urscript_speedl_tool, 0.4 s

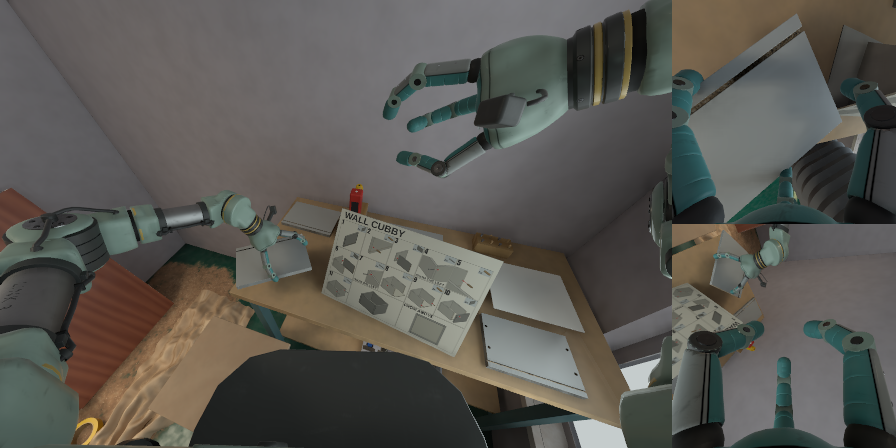R 94 123 296, -68 52 51, -1 -71 71, 50, tips 0 -33 146, 29 17 147, -29 17 147. L -168 586 452, 40 91 11, 88 -41 25, 142, tips 0 73 146, 80 -46 139, -80 -43 140. Base. Head 1 45. Camera 1500, 0 71 71, 100 0 0

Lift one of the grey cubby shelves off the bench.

speedl(in_tool([-0.001, 0.000, -0.001, 0.00, 0.00, 0.00]), a=5) # right
rq_move(165) # right
set_thumb([0.000, 0.000, 0.000]) # right
set_index([0.000, 0.000, 0.000]) # right
set_middle([0.000, 0.000, 0.000]) # right
speedl(in_tool([-0.001, 0.062, 0.028, 0.01, -0.05, 0.11]), a=5) # left
rq_move(5) # left
set_thumb([0.000, 0.000, 0.000]) # left
set_index([0.000, 0.000, 0.000]) # left
set_middle([0.000, 0.000, 0.000]) # left
set_base([0.000, 0.000, 0.131])
set_head([0.00, 0.00])
